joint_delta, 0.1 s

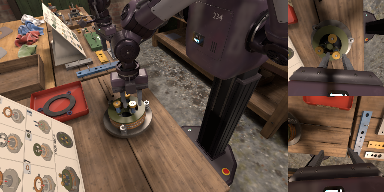R joints 147 60 -135 118 -84 25 -51, 409 -307 172, 0 1 -100, 18 -98 -1, 80. L joints 138 4 -132 107 -42 36 -97, 437 13 125, 0 0 -100, -96 29 0, 40. Torso joints 692. Base. Camera 574 424 537, -30 -68 -66, -90 44 -5

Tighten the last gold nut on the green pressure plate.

R500500500501500500501500 L532515510503486533492500
